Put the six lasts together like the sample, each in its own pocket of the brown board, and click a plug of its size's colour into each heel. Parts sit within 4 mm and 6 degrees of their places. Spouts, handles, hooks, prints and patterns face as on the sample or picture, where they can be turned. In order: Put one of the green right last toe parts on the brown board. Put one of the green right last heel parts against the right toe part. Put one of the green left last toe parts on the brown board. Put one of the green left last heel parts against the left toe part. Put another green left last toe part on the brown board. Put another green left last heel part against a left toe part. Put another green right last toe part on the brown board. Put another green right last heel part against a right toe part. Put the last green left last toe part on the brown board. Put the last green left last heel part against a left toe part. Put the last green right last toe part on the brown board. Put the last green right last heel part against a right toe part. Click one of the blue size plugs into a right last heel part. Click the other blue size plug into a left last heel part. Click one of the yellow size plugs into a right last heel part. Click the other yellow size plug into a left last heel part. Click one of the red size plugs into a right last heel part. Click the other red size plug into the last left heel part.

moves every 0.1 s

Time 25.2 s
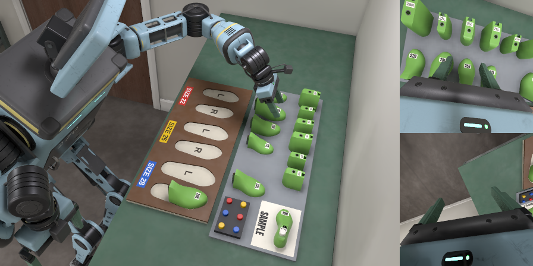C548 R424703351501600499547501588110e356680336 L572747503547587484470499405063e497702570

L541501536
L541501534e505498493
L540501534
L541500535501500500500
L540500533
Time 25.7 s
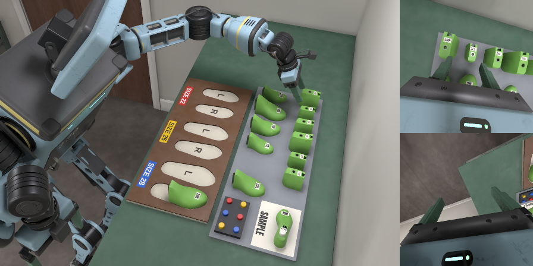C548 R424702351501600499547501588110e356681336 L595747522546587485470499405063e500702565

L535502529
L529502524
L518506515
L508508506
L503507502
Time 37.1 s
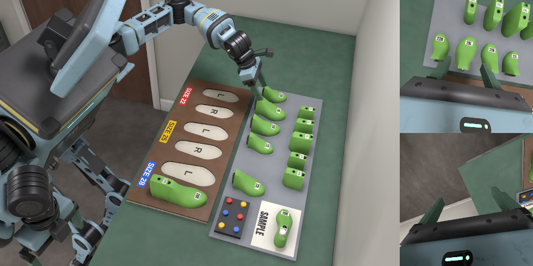C548 R424703351501600499547501588110e356680336 L559748524548586483469499405069e480701590

L503508504
L501506501
L501503500
hold
L500500500
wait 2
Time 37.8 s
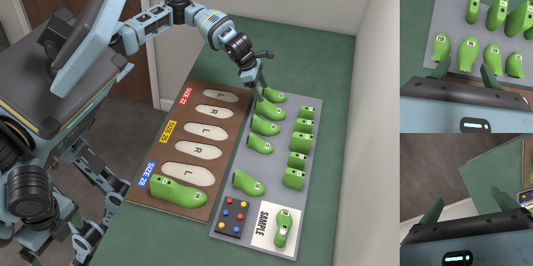C548 R424703351501600499547501588110e356680336 L559750525548586483469499405069e480701590

L499506500
L499516499
L499527499
L499535500
L500532500
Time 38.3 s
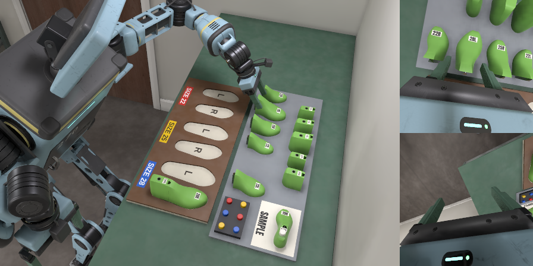C548 R424703351501600499547501588110e356680336 L559759525548586483469499405069e481703589

L500522500
L500511500
hold
hold
L500500500501500499471
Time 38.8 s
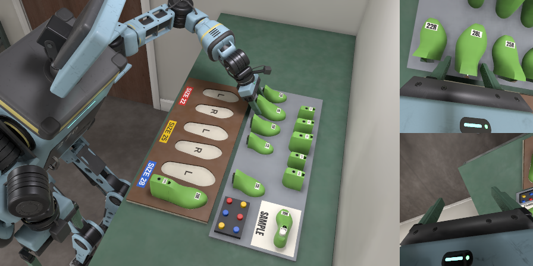C548 R424703351501600499547501588110e356680336 L559767525548586483469499405069e481704589

hold
hold
hold
hold
hold
L500492500
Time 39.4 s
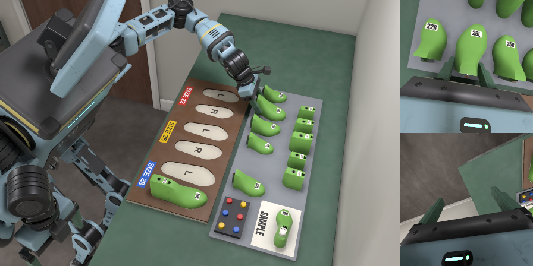C548 R424703351500600499547501588110e356680336 L559767525549586484469500405052e481704589

L500482499
L498467498
L495457495
L487458486
L479466476
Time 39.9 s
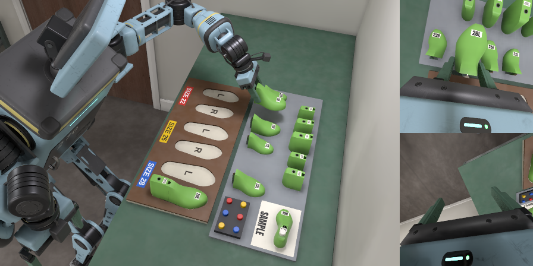C548 R424702351500600499547501588110e356680336 L555749520549586484469500405052e480702590

L471481468
L467495464
L465503462e513496489
L465505462499500501500
L466506462
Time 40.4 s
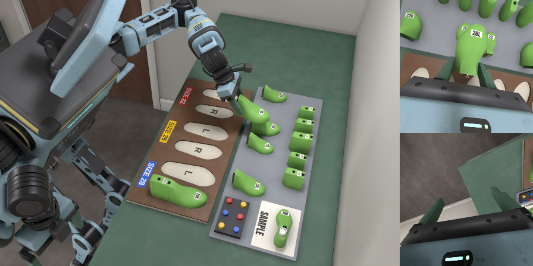C548 R424703351500600499547501588110e356680336 L536747501548586484469499405052e486700584

L465507462
L465506462
L465506463
L465506462e524498462
L465506462e523498456
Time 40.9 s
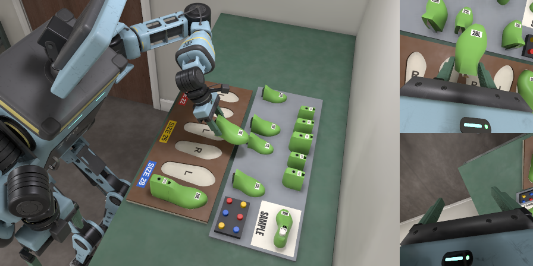C548 R424703351500600499547501588110e356681336 L517752480547587484469500405052e498701567

L465506463e521500452
L465506462e520502450
L465507463e517506447
L466505463e513504445
L469505466e508503447
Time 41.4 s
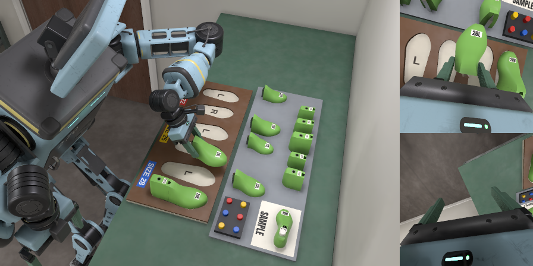C548 R424702351501600499547501588110e356680336 L499754462547587484469499405052e508702539

L473507472e504505455
L481510480e501508468
L488514487e500511480
L494514493e499509488
L497511498e500507497
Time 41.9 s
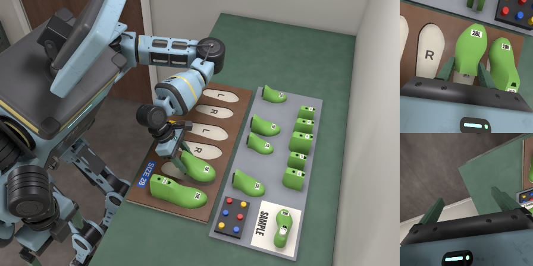C548 R424703351500600499547501588110e356680336 L490761452547587485469500405052e509706522

L499508500e500505500
L500505500e500502500
hold
hold
hold
L500504500
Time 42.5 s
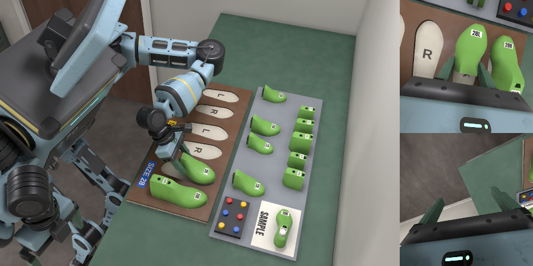C548 R424703351500600499547501588110e356680336 L490763452547587485469499405052e509708522

L500509500500500499500
L499510500
L499508500
L500505500
hold
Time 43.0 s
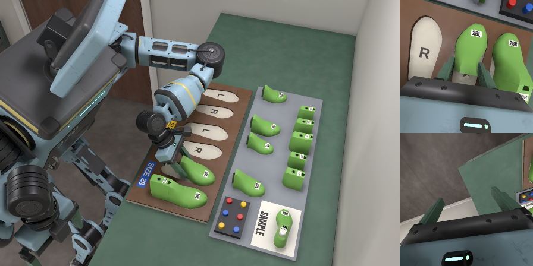C548 R424702351501600499547501588110e356680336 L489767452548587485470500405052e508710522

L500502500500501500500
hold
L500503500500500500513
hold
hold
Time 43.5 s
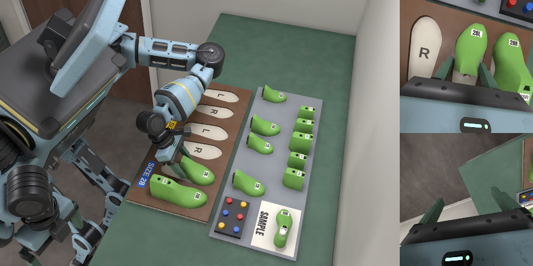C548 R424703351500600499547501588110e356680336 L489768452548586485469500405065e508711521

hold
L500498500
L500491500
L501482500
L503470501e502480504
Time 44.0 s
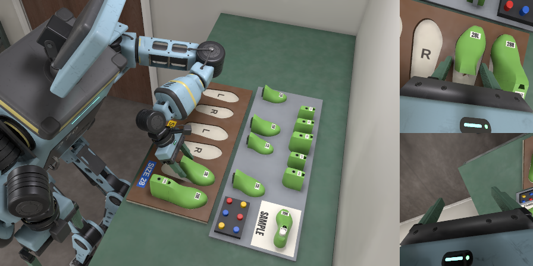C548 R424703351500600499547501588110e356680336 L490764452548586484469500405065e509709522

L509462503e501474508
L523469506501500501500
L537481509501500502500
L546491512
L549497514500500502500
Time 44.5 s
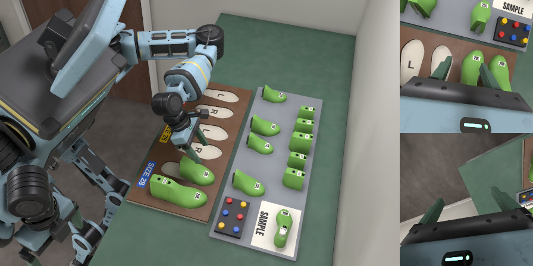C548 R424703351501600499547501588110e356680336 L504750455546587485469500405065e509700534

L551499514501500502500
L551499513e496499524
L551499513500500501500e495497520
L551499513500500502500
L551498513
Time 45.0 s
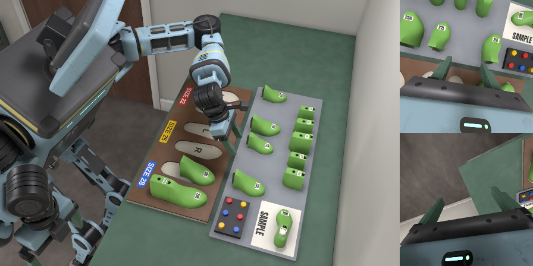C548 R424702351501600499547501588110e355679336 L533749462543589485469499405065e506699547

L550501514501500502500
L550498513
L550499513501499501500
L549499513501499501500
L550499513500500501500
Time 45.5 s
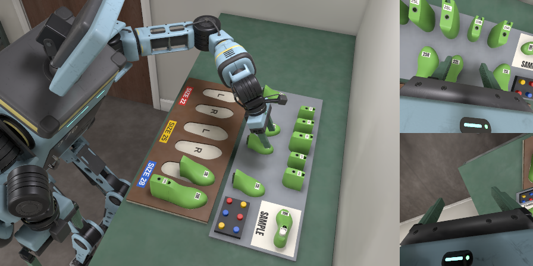C548 R424703351501600499547501588110e355680336 L561749470540591487470500405065e506700546

L550499513500500501500
L549498513501500501500
L543498510501500501500
L535500508500500501500
L522504505
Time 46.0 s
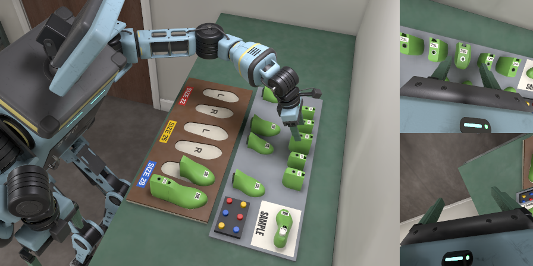C548 R424703351500600499547501588110e355680336 L585749476538592487470499405065e508701535

L510508502
L503508500
L501505499
hold
hold
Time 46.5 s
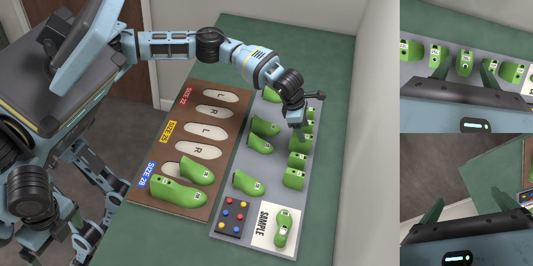C548 R424703351500600499547501588110e355680336 L588751476538592487470499405065e509703533

L500500500
hold
L500502500
L500509499
L500517499499501499500
L500527500
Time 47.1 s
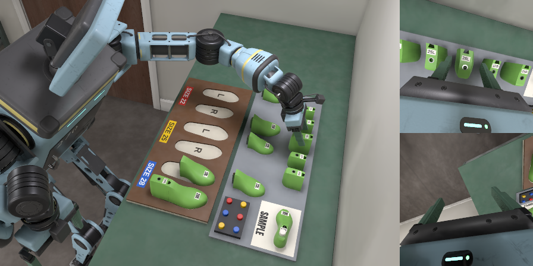C548 R424703350501600499547501588110e355680336 L588757476539591486469499405065e508704533

L500534501
L500529499
L500518499
L500508500
hold
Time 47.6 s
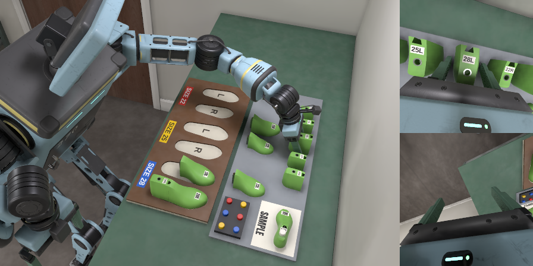C548 R424703351501600499547501588110e355680336 L588768476539591486469499405065e508710533

hold
L499500500500500500476
hold
hold
L500500500
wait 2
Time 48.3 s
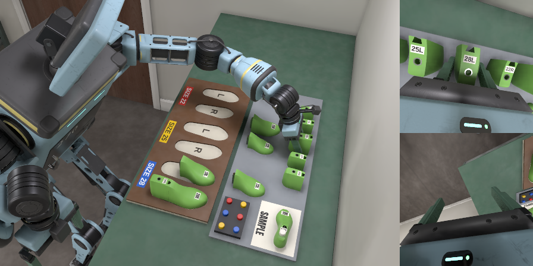C548 R424703351500600499547501588110e355680336 L588768476539591486469499405053e508710533

L500492500
L499483500
L493471498500500500500
L484465497
L470472494
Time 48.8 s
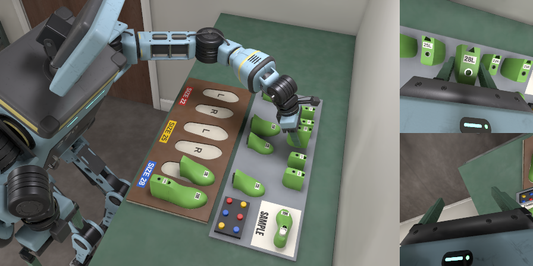C548 R424703351500600499547501588110e355680336 L585757475539591486469499405053e508705537

L458484491
L452493490
L450495490
L450496490e497495513
L450496489e497494511
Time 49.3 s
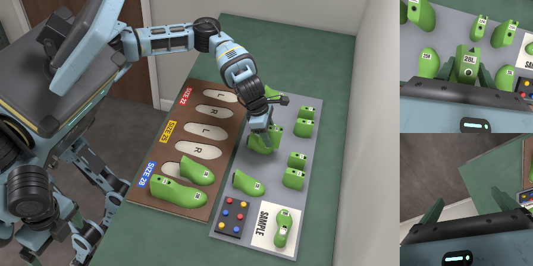C548 R424702351500600499547501588110e355680336 L559752471539591486469499405053e506703548

L450496489e498496507
L450497489e499498503
L450496489e500498500
L449496489e502498494
L449496489e503498490
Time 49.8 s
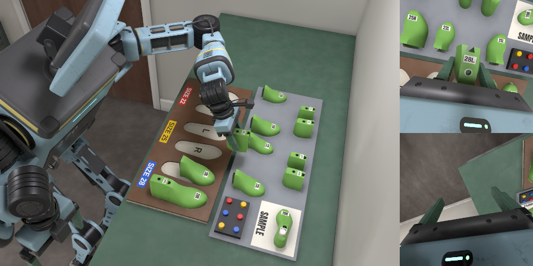C548 R424703351500600499547501588110e355680336 L529749465539591487469499405053e506701549

L450496489e503497487
L450495489500499500500e504496483
L449496489e505497480
L450496489e505498476
L451494488e505496472
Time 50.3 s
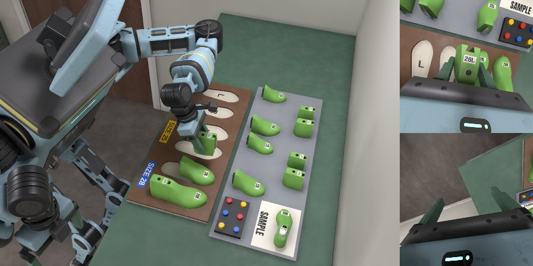C548 R424702351501600499547501588110e355680336 L502747459539591487470499405053e508699539

L450496489e504496466
L451496490e503497464
L458496490e501491465
L465499492e499484469
L479504496e498488480
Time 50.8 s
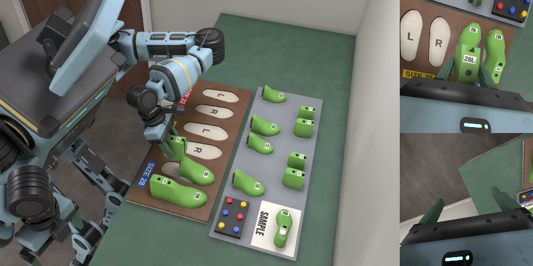C548 R424703350500600499547501588110e355680336 L479746454539591488470500405053e508695520

L491507498
L497507499
L499504500
L499502500
hold
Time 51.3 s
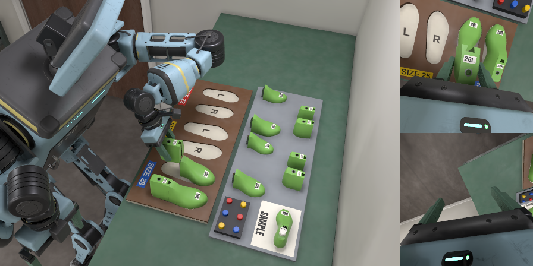C548 R424703351500600499547501588110e355680336 L477749454538592488470500405053e508695518

hold
hold
L499505501499501501500
L498511501
L499514501500501501500
L499517500
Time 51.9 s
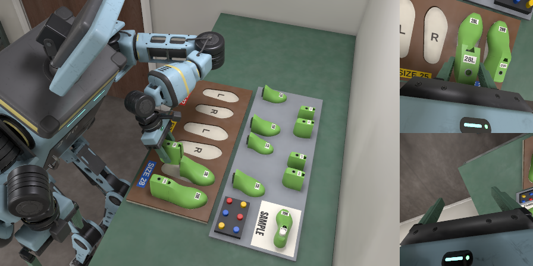C548 R424703351501600499547501588110e355680336 L477753454537592487469499405053e508698519

L500521500
L500524500
L501523500
L501519500e499510499
L500514500e500506500
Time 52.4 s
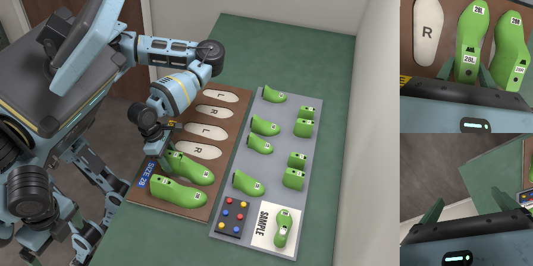C548 R424703351500600499547501588110e355680336 L477765454537592487469499405053e508706518

L499511500e499505498
hold
L500501500
hold
hold
L500502500500500500513
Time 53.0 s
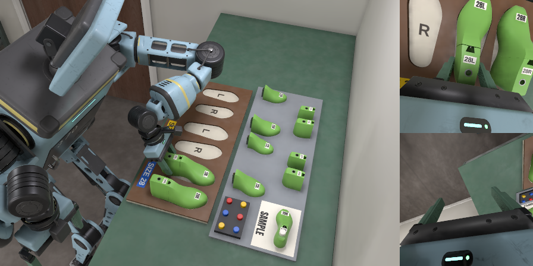C548 R424703351501600499547501588110e355680336 L477768454537592487469499405053e508707518

hold
hold
hold
L500495500
L500488500
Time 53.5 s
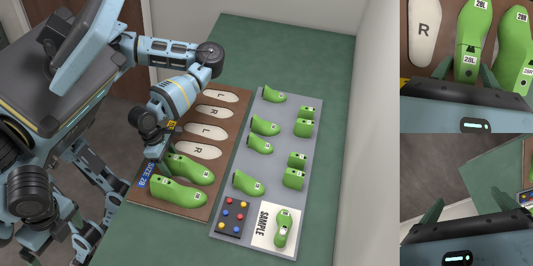C548 R424703351500600499547501588110e355680336 L477767454537592487469499405066e508707518

L502476501
L504463502
L512458504500500500492e501472515
L524462509500500499500e500473527
L535474514
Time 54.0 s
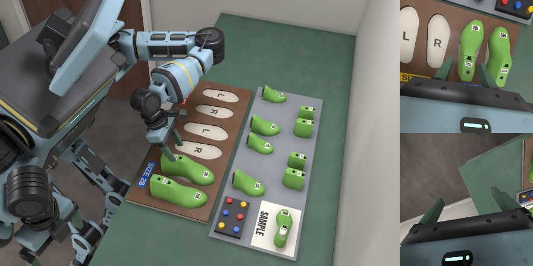C548 R424703350501600499547501588110e355680336 L483749456538592487468499405058e509695525

L543488518499499498500
L547498519499499497500
L548503519500500497500
L548505519500500497500
L548506519499500498500
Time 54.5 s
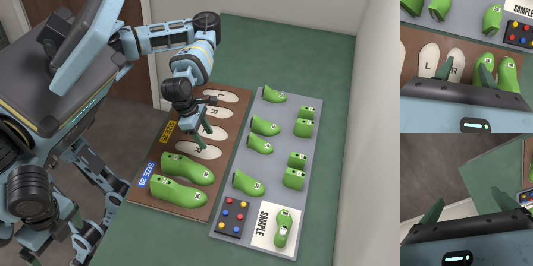C548 R424703351501600499547501588110e355680336 L508747466542590486469499405058e506697548

L548505519499500498500e490502530
L548505519499499497500
L547505519499499497500
L547507520
L544504518499500498500
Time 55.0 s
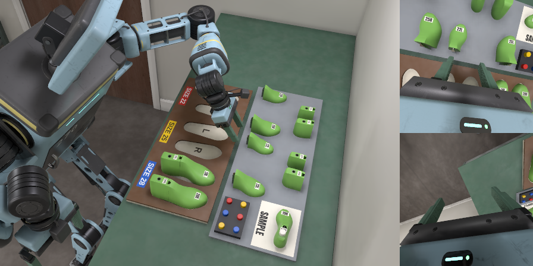C548 R424703351500600499547501588110e355679336 L535750477545588484469499405058e501699561

L537505515499500497500
L526506510
L513508505
L505508501
L502507501
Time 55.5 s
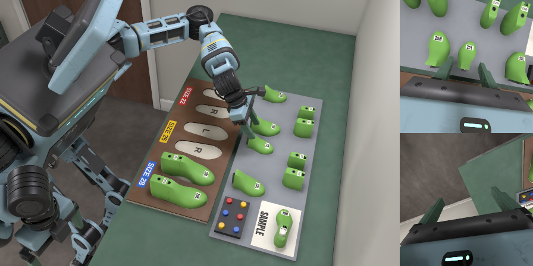C548 R424703351501600499547501588110e355679336 L547754481547587484469499405058e500701564

hold
L500501500
hold
hold
hold
L499507499
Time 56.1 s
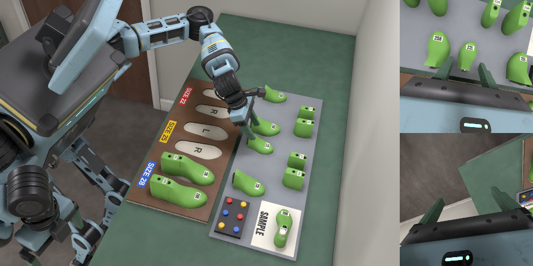C548 R424703351501600499547501588110e355679336 L547755481547587484470499405058e500702564

L499514499500501499500
L499522500
L499527500
L500523500
L500515500
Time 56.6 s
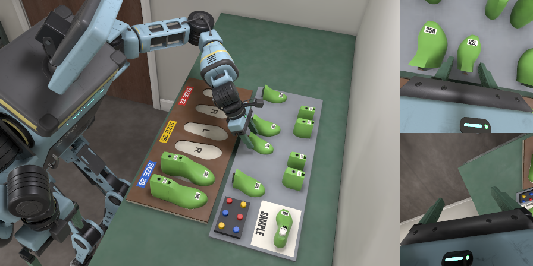C548 R424703351500600499547501588110e355679336 L547766481548586483469499405058e500706563

L500507500
hold
hold
L500500500500500500471
hold
hold
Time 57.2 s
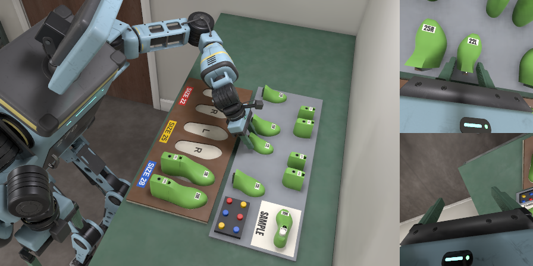C548 R424703351501600499547501588110e355679336 L547768481548586483469499405041e500707563

hold
hold
hold
L500491500
L500480501
L498466505e497484508
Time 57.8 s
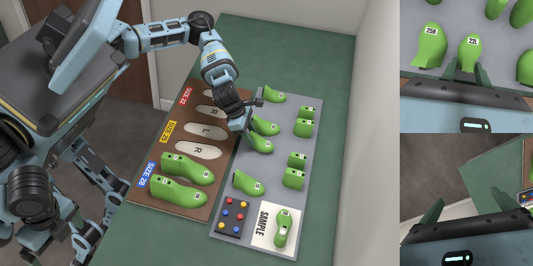C548 R424703351500600499547501588110e355679336 L547764481548586483469499405040e500706564

L495457512
L490463526
L484477540
L481491548
L480500550
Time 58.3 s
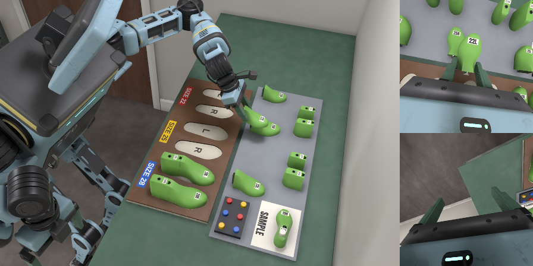C548 R424703351501600499547501588110e355679336 L541748498548586483469499405040e490700580

L480504550
L479504550
L479504550
L480504550
L480504549e447501528
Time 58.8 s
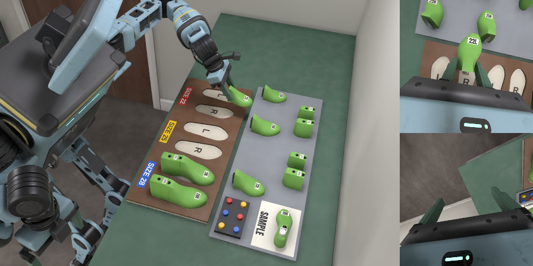C548 R424703351501600499547501588110e355679336 L531750523548586483469499405040e464700601

L480504547e446503522
L484507538
L488511529
L492516519
L496519512
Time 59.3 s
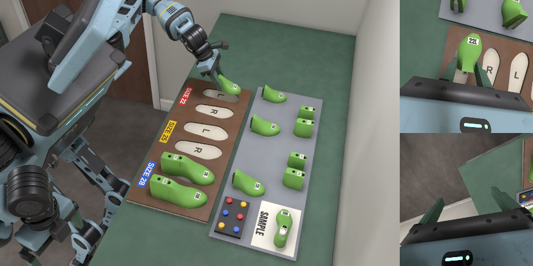C548 R424703351501600499547501588110e355679336 L522756544549586483469499405040e442700609

L498518506
L499513502
L499509500
L500506500
hold
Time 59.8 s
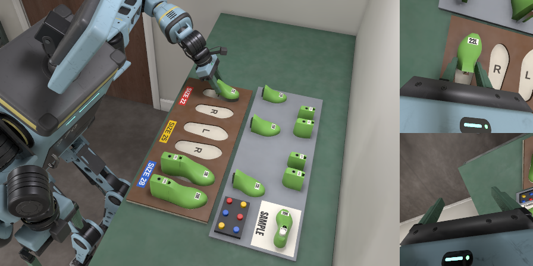C548 R424703351501600499547501588110e355679336 L521763546549586484469500405040e442700609

hold
hold
L500503500500501500500
L500506500500502500500
L500508500
L499508500
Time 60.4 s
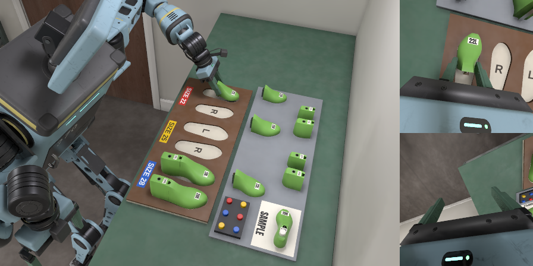C548 R424703351501600499547501588110e355679336 L522765546548586483467500406040e443700609

L499508500
L500506500
L500503500
hold
hold
L500503500500500501513
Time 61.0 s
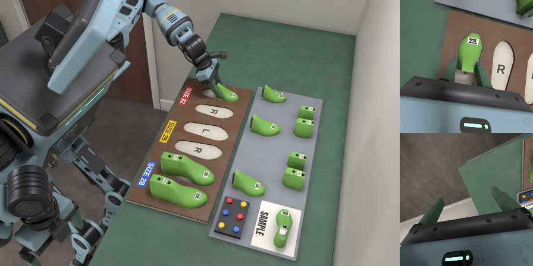C548 R424703351501600499547501588110e355679336 L521767546548586483467499406040e443700609

hold
hold
hold
L500495500
L500487500
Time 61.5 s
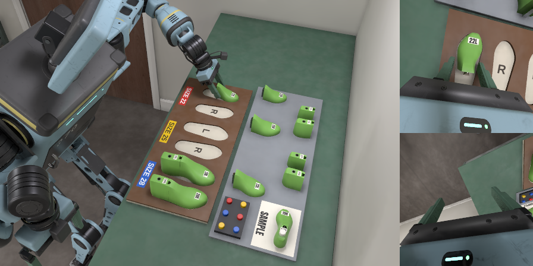C548 R424703351500600499547501588110e355679336 L522767546548586483467499406053e443699609

L507480497
L518475493e516504495
L531478488501500501500e531505491
L542487483
L548494480501500502500
